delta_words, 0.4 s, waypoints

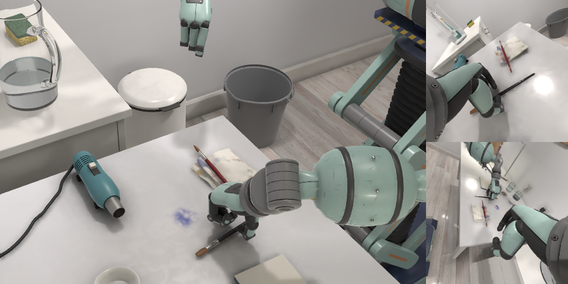R 1 613 1036, 1 100 0, -4 0 -100, 9, tips 18 30 107, 18 64 108, 7 44 74, -10 41 66. L 74 779 694, 0 100 -1, 66 -1 -75, 8, tips 17 -30 107, 18 -64 108, 6 -43 74, -10 -40 66. Camera 786, 3 64 77, 100 -5 0

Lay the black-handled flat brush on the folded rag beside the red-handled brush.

R right 0 open 1t500500500i500500500m500500500r500500500 L down 13 near 1 tipaway 0 open 1t500499500i499500500m500500500r500500500
